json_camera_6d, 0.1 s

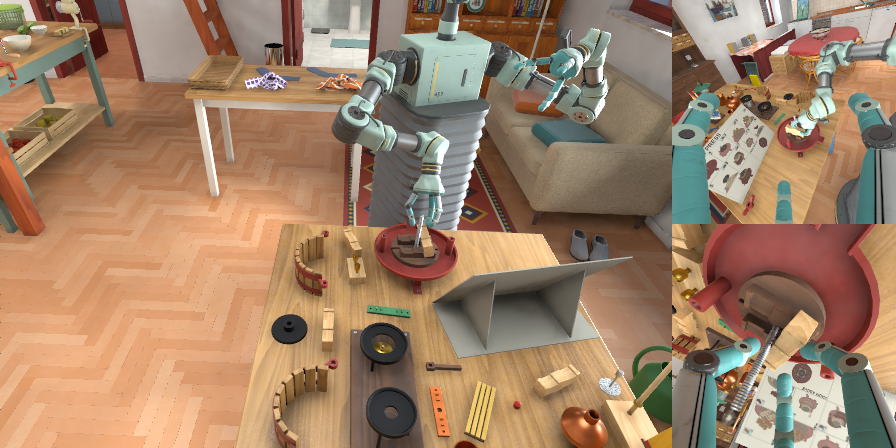R 281 -5 1324, -10 99 9, 100 10 1, 45, tips 0 -38 148, 23 16 148, -22 13 146. L 593 -413 1219, -80 56 -23, -60 -69 41, 142, tips 0 82 147, 71 -41 147, -71 -41 147. Base. Camera 940, 3 -79 -61
{"right": {"position": [0.281, -0.005, 1.324], "rotation": [-0.001, -0.087, 0.996, 0.995, 0.095, 0.010], "gripper": 0.045, "thumb": [0.000, -0.038, 0.148], "index": [0.023, 0.016, 0.148], "middle": [-0.022, 0.013, 0.146]}, "left": {"position": [0.593, -0.413, 1.219], "rotation": [-0.065, -0.464, -0.883, -0.599, -0.690, 0.406], "gripper": 0.142, "thumb": [0.000, 0.082, 0.147], "index": [0.071, -0.041, 0.147], "middle": [-0.071, -0.041, 0.147]}, "base": [0.000, 0.000, 0.000]}

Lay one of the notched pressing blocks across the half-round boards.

{"right": {"position": [0.241, -0.013, 1.322], "rotation": [-0.061, -0.090, 0.994, 0.997, 0.043, 0.065], "gripper": 0.038, "thumb": [0.000, -0.036, 0.148], "index": [0.016, 0.008, 0.145], "middle": [-0.022, 0.014, 0.146]}, "left": {"position": [0.593, -0.413, 1.219], "rotation": [-0.065, -0.464, -0.883, -0.600, -0.689, 0.407], "gripper": 0.142, "thumb": [0.000, 0.082, 0.147], "index": [0.071, -0.041, 0.147], "middle": [-0.071, -0.041, 0.147]}, "base": [0.000, 0.000, 0.001]}
